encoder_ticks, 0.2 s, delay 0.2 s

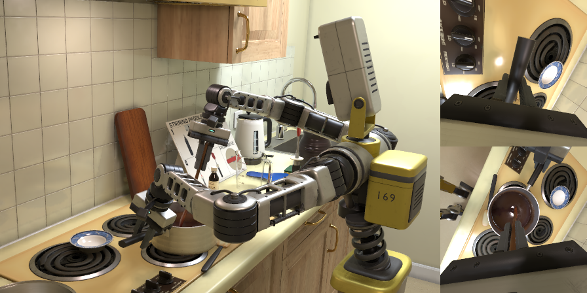R joints 105 -10 -80 61 -81 86 -62, 441 173 247, 8 28 -96, 69 68 26, 9. L joints 67 80 -68 109 -108 71 122, 465 402 93, 41 4 -91, 91 2 41, 23. Torso joints 466. Base. Camera -375 1341 673, 52 -81 -25, -83 -55 4
3240,1930,1141,2745,1130,3031,1345,9,2809,2961,1278,3291,819,2851,3438,23,466,0,0,2048

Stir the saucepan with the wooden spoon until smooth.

3249,1873,1131,2592,1103,3012,1250,0,2809,2961,1278,3291,819,2850,3441,17,466,0,0,2048
